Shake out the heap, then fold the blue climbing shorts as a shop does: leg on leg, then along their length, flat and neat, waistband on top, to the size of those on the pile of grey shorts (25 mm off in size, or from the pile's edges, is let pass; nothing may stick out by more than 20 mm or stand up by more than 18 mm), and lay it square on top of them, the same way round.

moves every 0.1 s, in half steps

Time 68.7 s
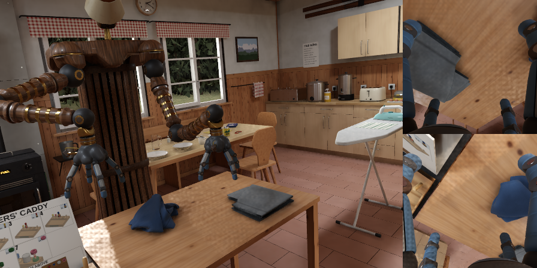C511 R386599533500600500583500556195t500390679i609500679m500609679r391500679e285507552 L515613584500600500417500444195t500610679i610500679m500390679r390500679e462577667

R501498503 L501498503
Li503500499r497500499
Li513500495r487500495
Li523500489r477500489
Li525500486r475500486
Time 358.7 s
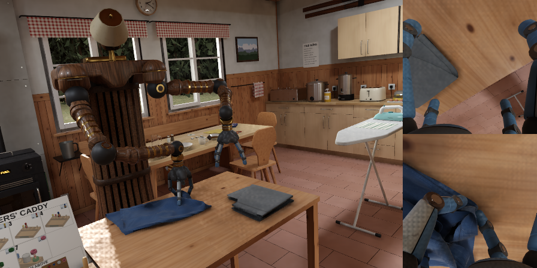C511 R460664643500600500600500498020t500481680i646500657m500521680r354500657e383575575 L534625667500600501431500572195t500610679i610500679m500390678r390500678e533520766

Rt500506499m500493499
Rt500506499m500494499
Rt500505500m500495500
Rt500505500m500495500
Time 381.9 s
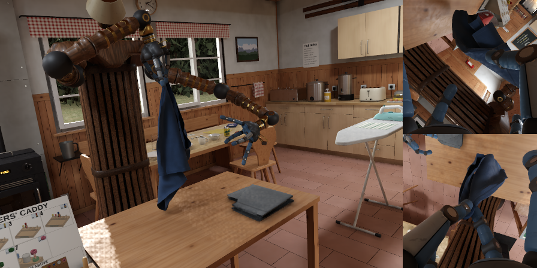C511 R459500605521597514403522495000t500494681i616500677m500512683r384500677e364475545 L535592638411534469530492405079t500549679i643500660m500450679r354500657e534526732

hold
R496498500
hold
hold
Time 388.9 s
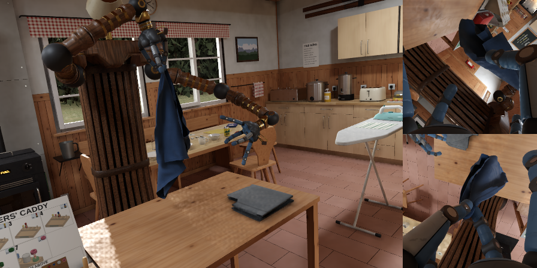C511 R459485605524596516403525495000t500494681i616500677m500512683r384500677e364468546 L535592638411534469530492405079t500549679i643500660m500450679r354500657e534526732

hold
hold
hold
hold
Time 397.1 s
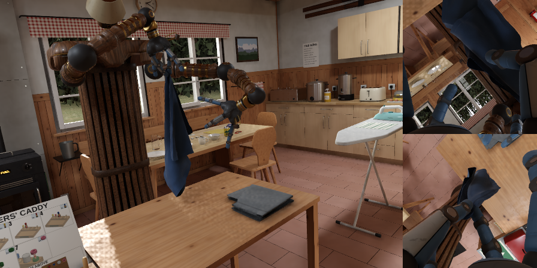C511 R462490637525595517430529435000t500494681i616500677m500512683r384500677e385469554 L511562625421547539456500410079t500549679i643500660m500450679r354500657e540496694

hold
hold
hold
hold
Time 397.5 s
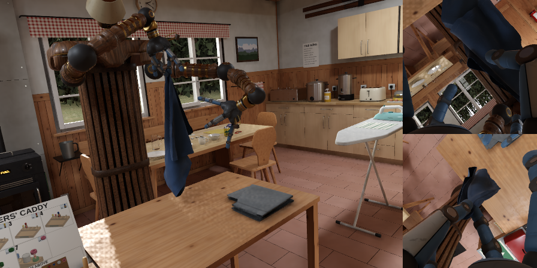C511 R462490637525595517430529435000t500494681i616500677m500512683r384500677e385469554 L511562625421547539456500410079t500549679i643500660m500450679r354500657e540496694

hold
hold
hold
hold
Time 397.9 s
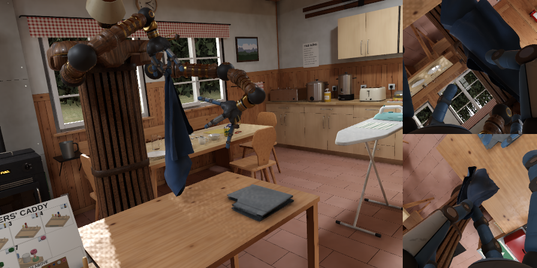C511 R462490637525595517430529435000t500494681i616500677m500512683r384500677e385469554 L511562625421547539456500410079t500549679i643500660m500450679r354500657e540496694

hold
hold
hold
L490498515500496500500t500495500i503500497m500506500
L483498532501490503500t500489500m500511500
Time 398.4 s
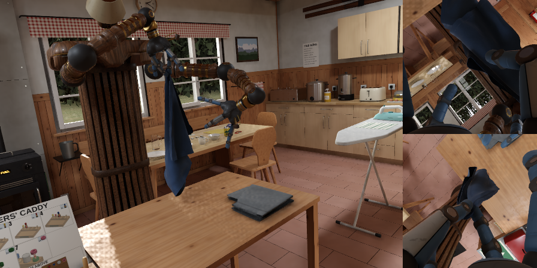C511 R462490637525595517430529435000t500494681i616500677m500512683r384500677e385469554 L511562626420547538457500410078t500549679i643500660m500451679r354500657e540496696

L480498537501488503500t500489500m500512500
L481498535501488503500t500493498i502500498m500512496r503500502
L480498533501488503500t500499500i504500497m500502500r500500501
L482500529501488503500t500495499i503500497m500507498r501500501
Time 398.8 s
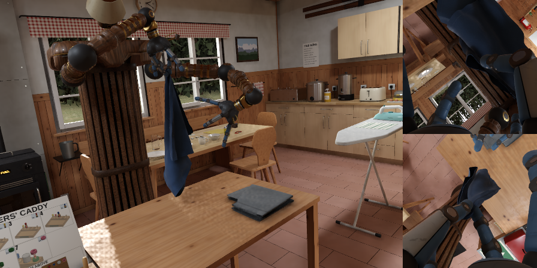C511 R462490637524595517430529435000t500494681i616500677m500512683r384500677e385469554 L507562634416545531465500406054t500538678i642500661m500464677r356500659e542497709

L483500527501488503500t500485495i500500499m500520492r504500503
L483500527500488504500t500501501i502500498m500499501r499500499e502506534
L483500527500488504500t500504502
L484500525501488503500
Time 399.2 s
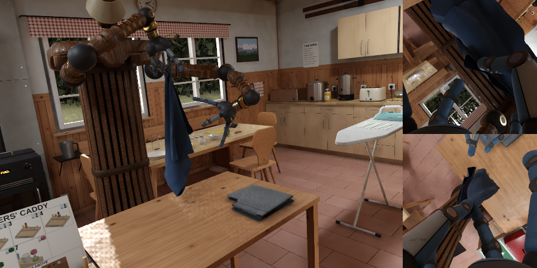C511 R462490637525595517430529435000t500494681i616500677m500512683r384500677e385469554 L504562639413543523474500403047t500535678i645500658m500468677r356500659e542498719

L484500525501488503500
L484500524503490504500
L483500521503490504500
L483502516500488504500
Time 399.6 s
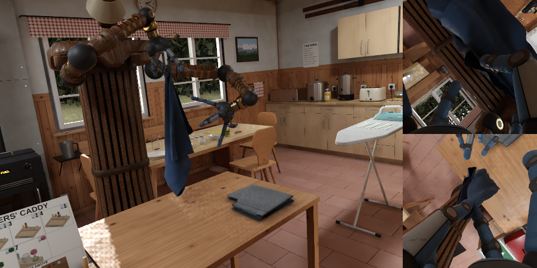C511 R462490637525595517430529435000t500494681i616500677m500512683r384500677e385469554 L501563644410540517482501402055t500537679i646500657m500463679r354500657e542499729

L482502514
L481504513499496502500
L476506509
L473508505500498500500
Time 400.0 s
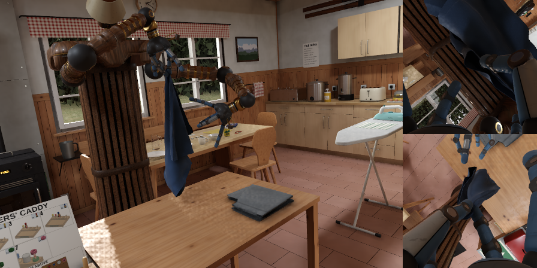C511 R462490637524595517430529435000t500494681i616500677m500512683r384500677e385469554 L497564646409539512487500401055t500537679i646500657m500463679r354500657e541501734

L471510502500498500500
L471510500502498501500
L471508500502498501500
L473508501499496502500
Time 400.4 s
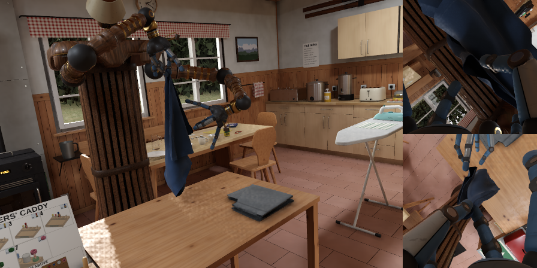C511 R462490637524595517430529435000t500494681i616500677m500512683r384500677e385469554 L491567646408538511488501401055t500537679i646500657m500463679r354500657e540503735

L475506501
L479506503
L479506503
L479504503
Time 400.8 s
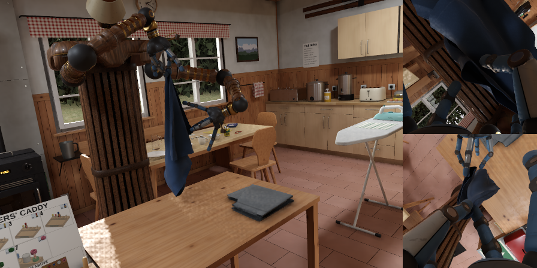C511 R462490637524595517430529435000t500494681i616500677m500512683r384500677e385469554 L487569647408537510489500401055t500537679i646500657m500463679r354500657e539505737

L481504502
L483504503e502498490
L483504503e502498490
L484502501e501504494
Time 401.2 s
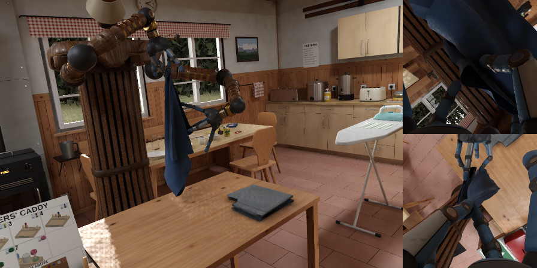C511 R462490637525595517430529435000t500494681i616500677m500512683r384500677e385470554 L483570647408537510489500401055t500537679i646500657m500463679r354500657e540505737

Le500504496
hold
hold
L496500500
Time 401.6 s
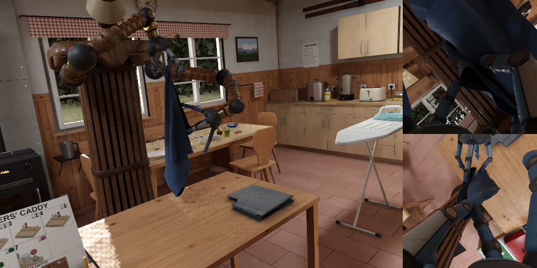C511 R462490637525595517430529435000t500494681i616500677m500512683r384500677e385470554 L483570647408537510489500401055t500537679i646500657m500463679r354500657e539505737

hold
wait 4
Lt500499500
Lt500495500m500505500
hold
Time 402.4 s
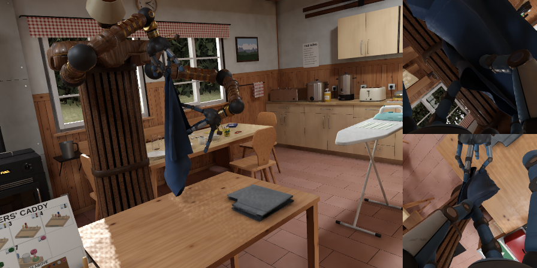C511 R462490637525595517430529435000t500494681i616500677m500512683r384500677e385470554 L483570647408537510489500401053t500536679i646500657m500463679r354500657e539505737

Lt500495500
Lt500495500m500505500
Lt500495500m500505500
Lt500495500m500505500
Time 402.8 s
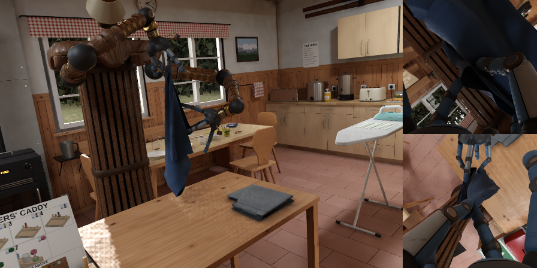C511 R462490637525595517430529435000t500494681i616500677m500512683r384500677e385470554 L483570647408537510489500401040t500529679i646500657m500469679r354500657e539505737

Lt500495500m500505500
Lt500495500m500505500
Lt500495500m500505500
Lt500495500m500505500
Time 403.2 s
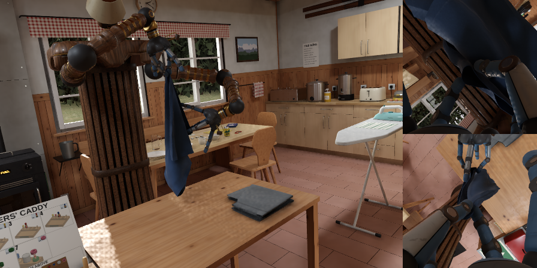C511 R462490637525595517430529435000t500494681i616500677m500512683r384500677e385470554 L483570647408537510489500401029t500523679i646500657m500475679r354500657e539505737

Lt500495500m500505500
Lt500495500m500506500
Lt500495500m500506500
Lt500495500m500506500
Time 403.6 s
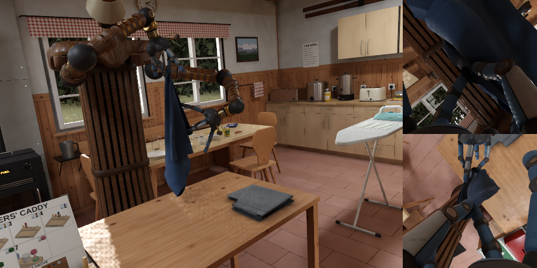C511 R462490637525595517430529435000t500494681i616500677m500512683r384500677e385470554 L483570647408537510489500401017t500517679i646500657m500481679r354500657e539505737

Lt500494500m500506500
Lt500494500m500506500
Lt500494499m500507499
Lt500494499m500507499
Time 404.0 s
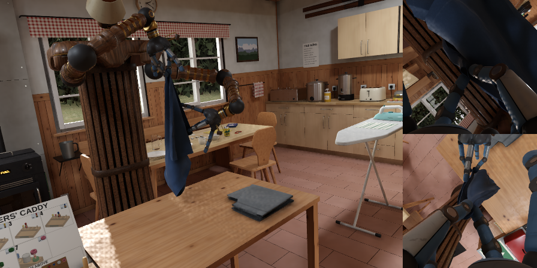C511 R462490637525595517430529435000t500494681i616500677m500512683r384500677e385470554 L483570647408537510489500401003t500510679i646500657m500487680r354500657e539505737

Lt500494500m500507499
Lm500508501
Lt500493500m500509500
Lt500488493i498500502m500517490r501500502
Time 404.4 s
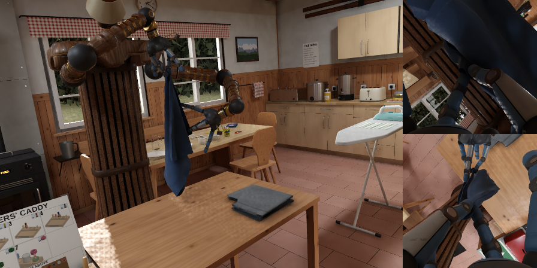C511 R462490637525595517430529435000t500494681i616500677m500512683r384500677e385470554 L483570647408537510489500401001t500509682i646500657m500489684r354500657e539505737

Lt500474484i493500506m500538475r504500504
Lt500462473m500553458r508500506
Lt500462472i492500506m500556455r508500506
Li492500506r508500506
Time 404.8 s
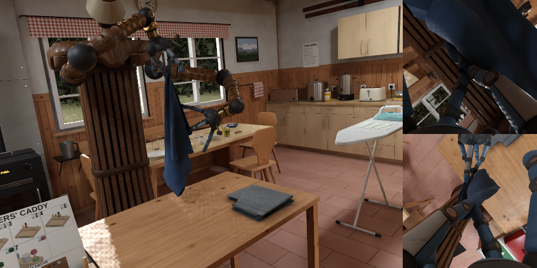C511 R462490637525595517430529435000t500494681i616500677m500512683r384500677e385470554 L483570647408537510489500401000t500507681i639500663m500490683r361500663e539505737

Lt500462472i492500506m500555454r508500506
Li492500505r508500505
Li492500505r508500505
Li492500505r508500505
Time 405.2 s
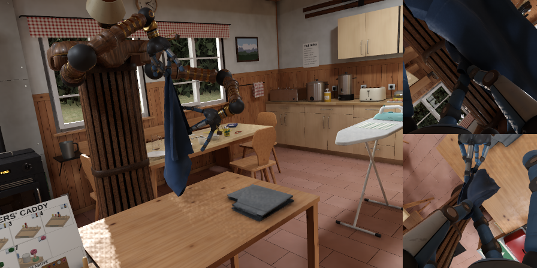C511 R462490637525595517430529435000t500494681i616500677m500512683r384500677e385470554 L483570647408537510489500401000t500507681i629500670m500489684r370500669e539505737

Li492500505r508500505
Li491500505r509500505
Lr509500504
Lr507500503
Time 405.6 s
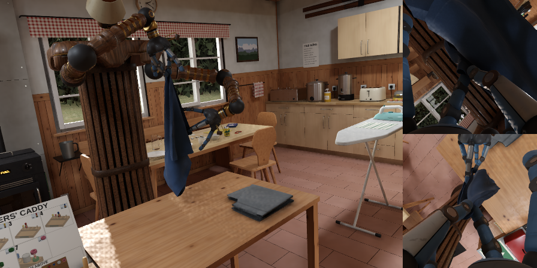C511 R462490637525595517430529435000t500494681i616500677m500512683r384500677e385470554 L483570647408537510489500401000t500506681i620500675m499489684r380500675e539505737

Li497500501
Li497500501
Li497500501
Lm501556453r501500501
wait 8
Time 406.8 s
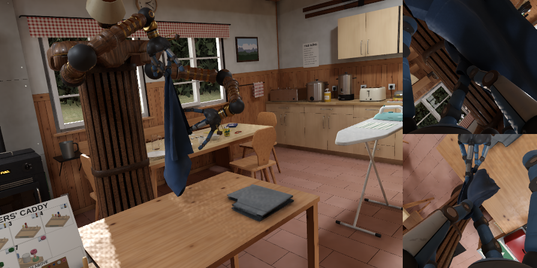C511 R462490637525595517430529435000t500494681i616500677m500512683r384500677e385470554 L483570647408537510489500401000t500506681i616500677m498489684r384500677e539505737

hold
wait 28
R491498496502512501500 L499494484498504495500
R485498490505526504500 L500488467498508490500
R480498486505530504500e480490491 L497486459497510488500
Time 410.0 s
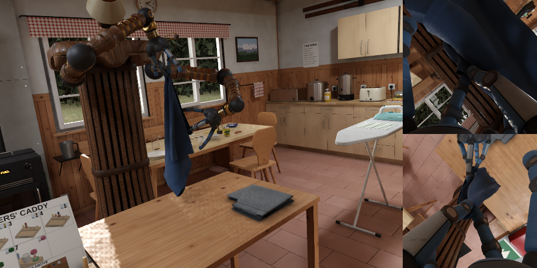C511 R461490636525596516424529442000t500494681i616500677m500512683r384500677e383469553 L483569644409541512486499401000t500506681i616500677m498489684r384500677e541503732

R480500486505528504500e478490490 L497488459497510488500
R479500488505528504500e482494491 L497488459497510488500
R478500490505530504500e482496491 L496486461497510488500
R480502491505530504500e480496491 L495486460496508489500
